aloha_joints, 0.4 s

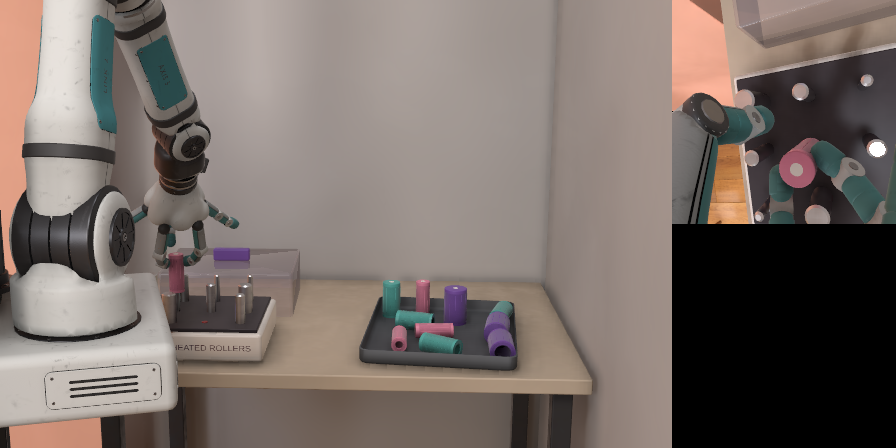R joints -65 6 132 47 20 107, 211 473 157, -3 52 -85, 10 -85 -52, 36, tips 0 -25 146, 111 -36 131, 17 21 147, -17 20 147, -113 -37 129. Torso joints 633. Base. Camera 84 -1135 554, 24 95 -22, 97 -25 0
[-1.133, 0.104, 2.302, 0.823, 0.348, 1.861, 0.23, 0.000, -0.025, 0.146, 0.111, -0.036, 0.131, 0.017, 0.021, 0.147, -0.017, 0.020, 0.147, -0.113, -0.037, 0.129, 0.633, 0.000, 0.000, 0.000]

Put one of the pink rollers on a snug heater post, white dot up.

[-1.133, 0.172, 2.318, 1.023, 0.297, 1.651, 0.14, 0.000, -0.024, 0.147, 0.114, -0.037, 0.128, -0.003, 0.016, 0.140, 0.002, 0.019, 0.141, -0.113, -0.037, 0.129, 0.633, 0.000, 0.000, 0.000]
